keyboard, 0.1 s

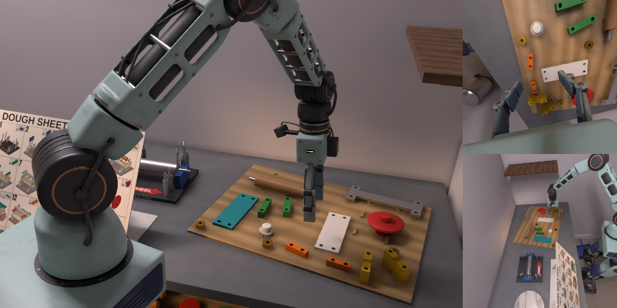R 204 570 921, 9 100 -3, 33 0 94, 90. Base. Camera 1509, 1 44 90, 100 -2 0

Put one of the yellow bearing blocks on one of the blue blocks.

> d19 f4 s14 z3
